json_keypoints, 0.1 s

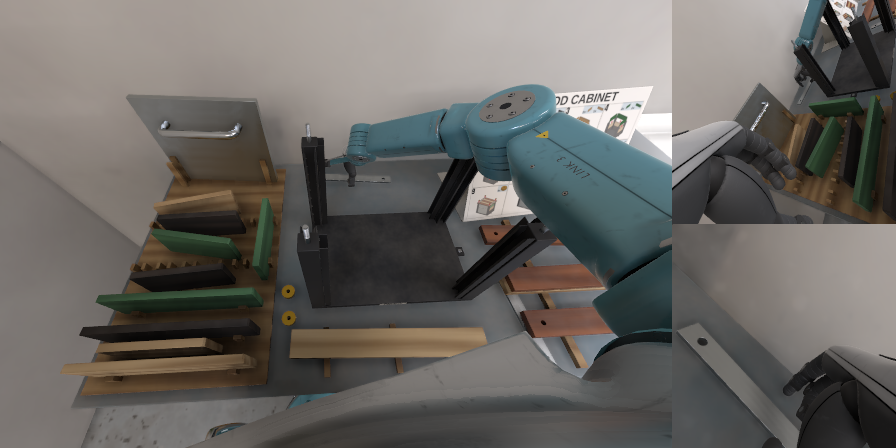R 684 -208 10, -2 0 -100, 97 -23 -2, 35, tips 16 18 108, 15 93 126, 6 44 74. L 402 437 341, 1 0 -100, -64 77 0, 37, tips 15 -21 124, 24 -73 126, 6 -73 125. Base. Head -16 56. Camera 165 -19 554, 54 -15 -82, -27 -96 0
{"right": {"points": [686.5, -208.8, 129.5, 657.4, -202.0, 10.1, 711.2, -214.7, 9.0], "thumb": [15.9, 18.0, 108.1], "index": [15.0, 92.7, 126.0], "middle": [6.3, 43.7, 73.8]}, "left": {"points": [401.2, 437.2, 460.7, 383.5, 459.5, 340.6, 420.3, 415.5, 340.7], "thumb": [15.4, -20.7, 124.3], "index": [24.1, -72.9, 125.5], "middle": [6.4, -73.4, 125.2]}, "base": [0.0, 0.0, 0.000], "head": [-0.276, 0.969]}

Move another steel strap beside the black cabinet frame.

{"right": {"points": [691.0, -206.8, 129.7, 666.7, -199.6, 9.8, 714.6, -214.4, 9.7], "thumb": [16.5, 21.2, 106.3], "index": [15.0, 88.1, 122.3], "middle": [6.3, 43.7, 74.4]}, "left": {"points": [401.1, 437.2, 460.8, 383.3, 459.5, 340.7, 420.3, 415.3, 340.8], "thumb": [15.5, -20.5, 124.3], "index": [24.0, -73.0, 125.5], "middle": [6.5, -73.4, 125.1]}, "head": [-0.274, 0.969]}
